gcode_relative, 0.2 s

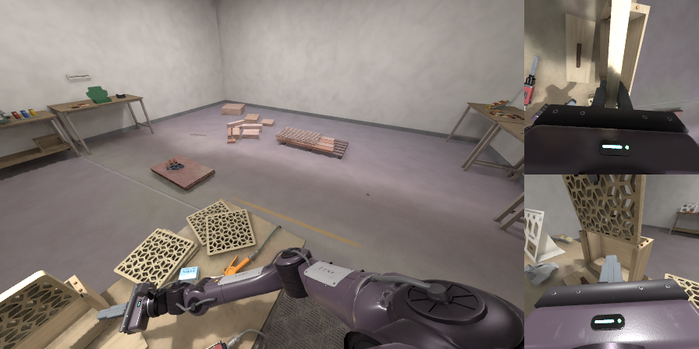R 504 265 220, 32 94 -9, 95 -31 9, 0. L 524 438 362, 17 11 -98, 84 49 20, 18. Base. Camera 134 -39 830, 72 -39 -57, -48 -88 0

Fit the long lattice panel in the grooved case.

T2 G91 G1 X-0.5 Y-0.4 Z-5.3 A0.1 B0.3 C0.0 S0.0
